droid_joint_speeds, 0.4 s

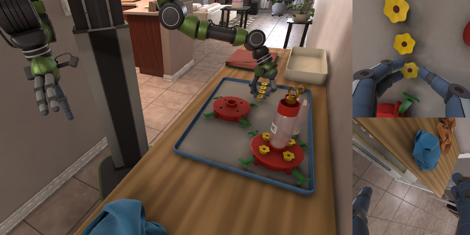R joints -8 -7 118 7 -111 8, 492 -148 229, 64 11 -76, 77 -4 64, 126, tips 0 -75 146, 12 74 147, -12 74 147. L joints 59 6 74 27 -47 136, 352 602 37, 0 0 -100, 88 47 0, 21, tips 0 19 145, 12 -19 147, -12 -20 147. Torso joints 839. Base. Camera 1016 -7 510, -78 25 -57, 33 94 -5

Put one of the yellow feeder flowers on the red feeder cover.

[0.00, 0.00, 0.00, 0.00, 0.00, 0.00, 0.00, 0.000, 0.000, 0.000, 0.000, 0.000, 0.000, 0.000, 0.000, 0.000, -0.01, -0.04, 0.18, -0.05, -0.13, 0.08, 0.95, 0.000, 0.000, 0.000, 0.000, 0.004, -0.001, 0.000, 0.006, -0.001, 0.000, 0.000, 0.000, 0.000]
